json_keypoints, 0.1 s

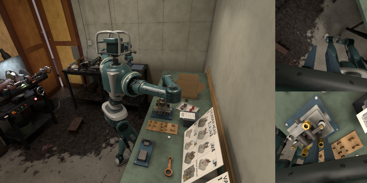R 305 -281 153, 0 0 -100, 29 -96 0, 13. L 297 280 291, 1 0 -100, -12 -99 0, 24. Base. Camera -437 -1073 882, 44 74 -51, 84 -54 -6
{"right": {"points": [305.3, -280.5, 273.1, 300.6, -264.8, 153.0, 310.1, -296.4, 153.1]}, "left": {"points": [296.5, 280.3, 411.2, 294.6, 258.3, 291.2, 299.7, 302.1, 291.2]}, "base": [0.0, 0.0, 0.000]}

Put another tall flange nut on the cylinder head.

{"right": {"points": [305.7, -279.5, 272.1, 307.9, -269.8, 152.1, 303.5, -289.5, 152.1]}, "left": {"points": [296.8, 280.2, 411.2, 294.8, 258.3, 291.2, 300.0, 302.1, 291.2]}}
